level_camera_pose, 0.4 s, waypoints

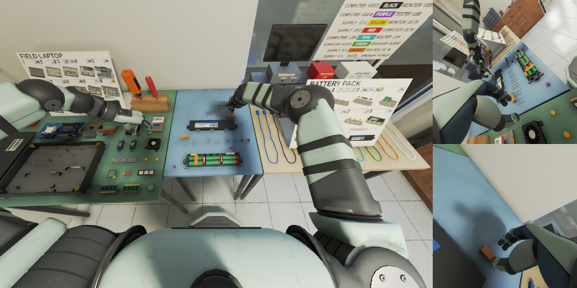R 81 562 555, -2 100 1, -3 -1 100, 23, tips 13 21 105, 20 57 105, 5 57 105, -8 34 55. L -277 443 324, 1 100 -1, -94 0 -34, 24, tips 13 -21 104, 20 -58 105, 5 -57 105, -8 -34 55. Base. Head 0 58. Camera 608, 0 85 53, 100 0 0
R520640389498600501497499600023t500500500i500500500m500500500r500500500 L431611331501600499406500466024t500500500i500500500m500500500r500500500 B500500500 E500500

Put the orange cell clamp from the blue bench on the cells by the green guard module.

R520648389500600500498500600023t500500499 Lt500499500
